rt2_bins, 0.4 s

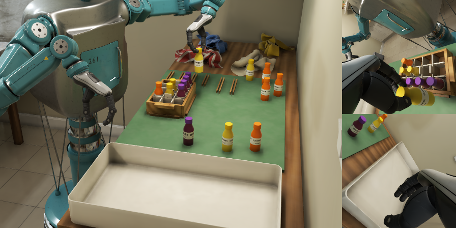R 463 -327 1001, 9 -24 -97, 94 35 0, 42, tips 15 18 124, 21 75 126, 4 75 126. L 381 319 1026, 25 -9 -96, 39 92 1, 17, tips 15 -28 124, 22 -60 126, 4 -60 125. Base. Camera 1270 -1045 1560, -53 71 -46, 80 60 0

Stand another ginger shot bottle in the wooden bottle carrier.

0 128 128 128 128 128 128 143 128 128 128 128 128 128 128 128 128 89 80 122 129 128 82 249 128 128 128 128 128 128 128 128 128 128 128 128
